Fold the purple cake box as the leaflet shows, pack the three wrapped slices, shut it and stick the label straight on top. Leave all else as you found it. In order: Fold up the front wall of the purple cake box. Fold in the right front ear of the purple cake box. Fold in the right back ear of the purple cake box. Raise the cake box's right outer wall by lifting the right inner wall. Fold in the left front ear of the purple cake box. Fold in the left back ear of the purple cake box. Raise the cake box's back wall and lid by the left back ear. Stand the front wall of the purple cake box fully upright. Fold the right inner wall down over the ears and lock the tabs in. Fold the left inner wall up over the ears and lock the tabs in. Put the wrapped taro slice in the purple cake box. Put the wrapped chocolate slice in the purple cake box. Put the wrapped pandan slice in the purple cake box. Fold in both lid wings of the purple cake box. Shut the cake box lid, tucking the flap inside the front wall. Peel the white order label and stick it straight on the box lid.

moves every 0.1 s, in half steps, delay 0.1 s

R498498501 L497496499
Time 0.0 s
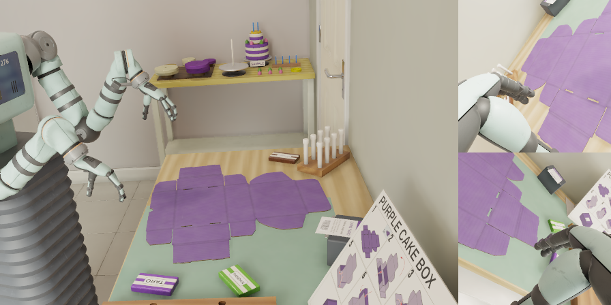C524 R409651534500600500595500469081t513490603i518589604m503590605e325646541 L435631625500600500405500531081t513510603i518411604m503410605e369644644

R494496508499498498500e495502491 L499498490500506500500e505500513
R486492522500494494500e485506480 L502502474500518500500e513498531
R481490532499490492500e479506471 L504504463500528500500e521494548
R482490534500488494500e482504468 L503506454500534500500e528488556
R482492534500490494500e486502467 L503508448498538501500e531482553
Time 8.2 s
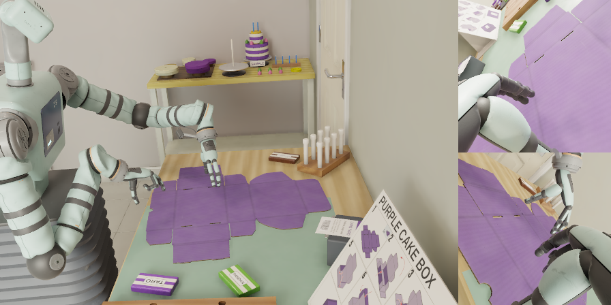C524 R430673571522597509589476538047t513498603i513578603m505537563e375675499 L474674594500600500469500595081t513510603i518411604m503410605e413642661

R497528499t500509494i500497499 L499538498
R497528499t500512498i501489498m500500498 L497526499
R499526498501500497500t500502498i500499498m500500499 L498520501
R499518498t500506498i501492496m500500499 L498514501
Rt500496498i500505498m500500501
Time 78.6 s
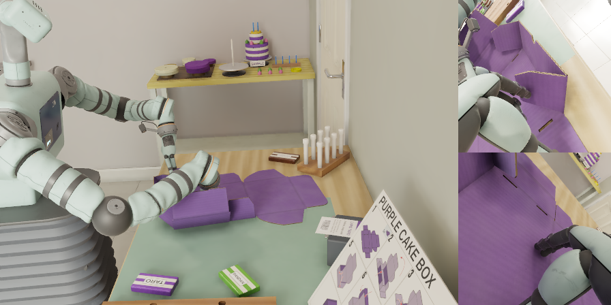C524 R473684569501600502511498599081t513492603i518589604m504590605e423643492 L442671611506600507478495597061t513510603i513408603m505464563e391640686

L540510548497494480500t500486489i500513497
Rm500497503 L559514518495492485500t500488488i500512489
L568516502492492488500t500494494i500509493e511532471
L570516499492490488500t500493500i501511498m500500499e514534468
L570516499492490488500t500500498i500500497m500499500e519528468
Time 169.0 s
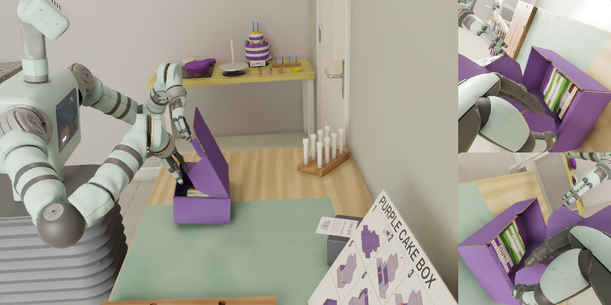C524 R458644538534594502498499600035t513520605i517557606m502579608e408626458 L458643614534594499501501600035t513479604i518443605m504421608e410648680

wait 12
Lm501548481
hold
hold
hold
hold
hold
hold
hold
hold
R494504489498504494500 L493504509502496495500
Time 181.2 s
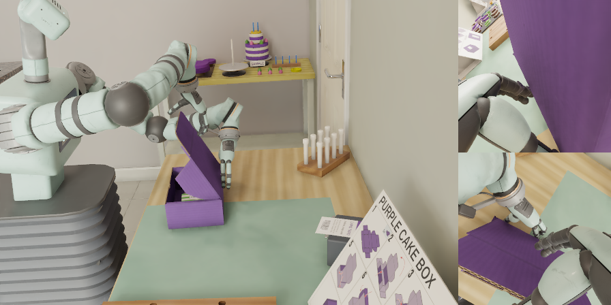C524 R462620577446578532580559489081t513490603i518589604m503590605e441578495 L484670586488599500494500600081t513511603i518411604m504411605e429647641

R515528499499500498500
R502522499500500494500
R483520500499498485500
R470520500498498477500
R468520500498496475500t500505502
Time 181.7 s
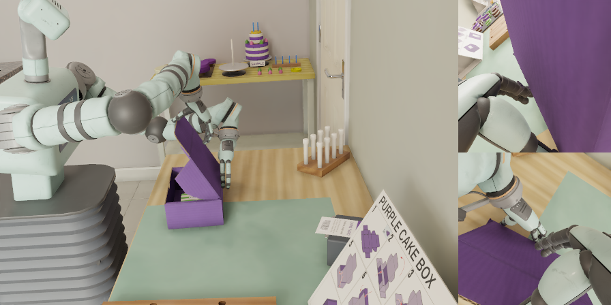C524 R464627577449580531582556489081t513486602i518589604m503590605e441583494 L484670586488599500493500600081t513511603i518411604m504411605e429647641

R471520502495496474500
R475520502491494469500t499508503
R478520503491494467500t500511504
R480522503490494465500t500514505
R480524503490492465500t500517506 Lt502500500i501499500
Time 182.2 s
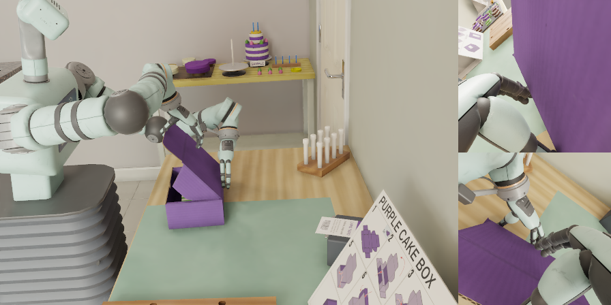C524 R457632577471592525594532492081t512480599i518589604m503590605e441582493 L484670586488599500493499600081t511510603i517411604m504411605e429647641

R480526505490492465500t500520507 Lt503500500i502499500
R485526505489494463500t500522507e512510530 Lt504500500i503499500
R487526505489494463500t501525508 Lt506501500
R487528505490492465500t502528509
R489528506491486467500t502528508 Lt507501500
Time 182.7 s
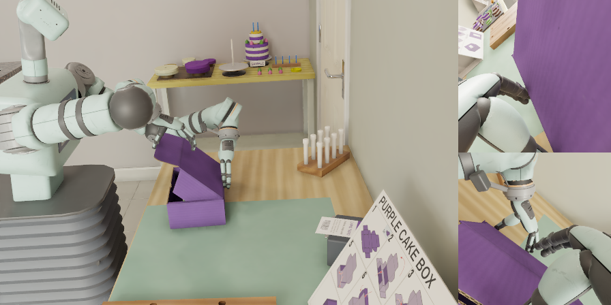C524 R452639577501599516600500497081t512480599i518589604m503590605e443582499 L484670586488599500493499600081t509510603i515411604m504411605e429647641

R490526508493482468500t502522505 Lt507500500i505499500
R490524508493480468500 Lt507500500i505499500
R488526508493480468500t501511502m501497500
R490528508495478472500t501507501i500496502
R494528506497478473500t500504500i501495502m501495500e502558495 Lt505499500
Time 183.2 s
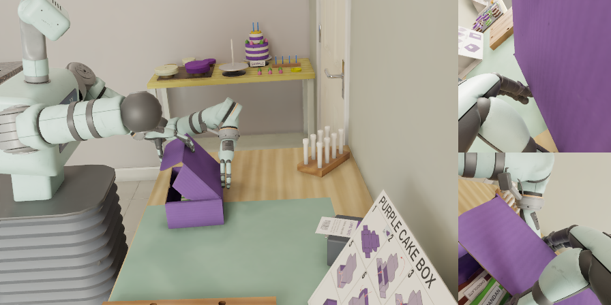C524 R450646579528595512594470515081t514500606i517593602m503593605e445588506 L484670586488599500493500600081t514511603i519411604m504411605e429647641

R498530505500478475500t499503500i501493503m501495501e499568479
R499530504502478476500t498502500 Lt503499500i501499500
R499524503502482482500t498502500i501493502 Lt503498500i500499500
R498516501500486489500t497503500i501492502m500498501
Rt496504501i501493502m500499501 Lt503497500i500499500
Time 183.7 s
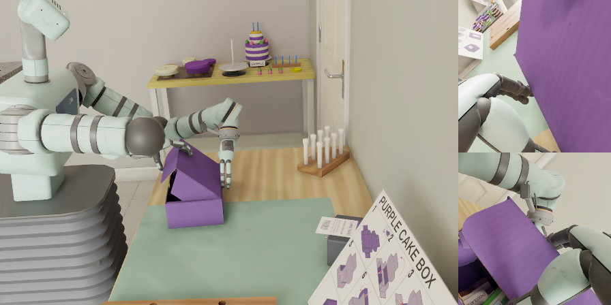C524 R450653580546587519581450531081t516493604i517591603m504588605e445601504 L484670586488599500493500600081t515511603i519411604m504411605e429647641

R501504502t495504501 Lt501497500
Rt495503501i502494502 Lt502497501i500499500
Lt499497500
Ri502493502m499500500 Lt501498500i500499500
Rt496505501i501492502 Lt497498500i500499500
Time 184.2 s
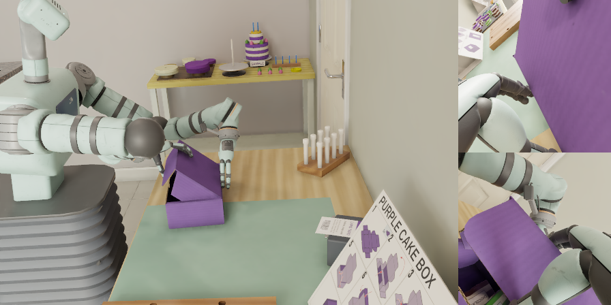C524 R450654581547586521579448533081t514491604i518590604m504588606e445601503 L484670586488599500493500600081t515508603i519411604m504411605e429647641

Ri501490503 Lt498499500
Ri501489503m500501500 Lt502500500
Rt496504500i501488503 Lt499503501i499500500
Ri501487503 Lt500504501
Ri501486503 Lt498504500
Ri500486503 Li501500500
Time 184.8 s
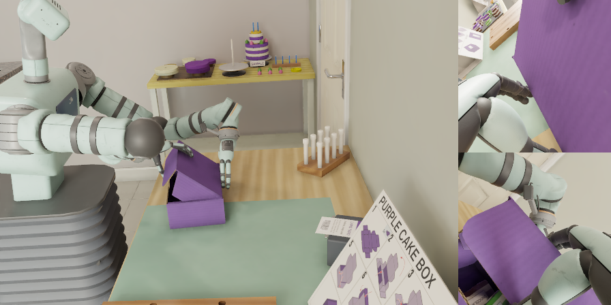C524 R450654581547586521579448533081t512490603i518588604m503589606e445601503 L484670586488599500493500600081t514509604i517410604m504411605e429647641

Rt498505501
hold
Rt499505501
hold
Rt499506501 Li502500500
hold
Rt498504500
Rt498503500
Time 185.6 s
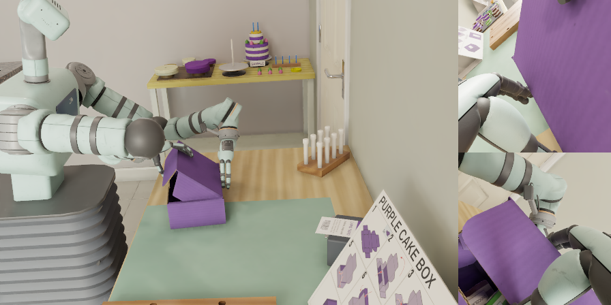C524 R450654581547586521579448533081t513492603i518588604m503589606e445601503 L484670586488599500493500600081t513511603i517411604m504411605e429647641

hold
hold
hold
hold
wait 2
R499502503494496494500
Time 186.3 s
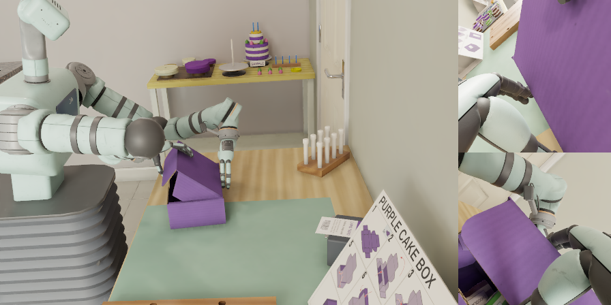C524 R450654581547585521579448533081t513492603i518587604m503589606e445601503 L484670586488599500493500600081t513511603i518411604m504411605e429647641

R499506504487492486500
R498508507483488481500
R499510509479486478500 Li502498499
R501510510479486476500i502488503e504494530
R501512510479486476500t495504501e505490532
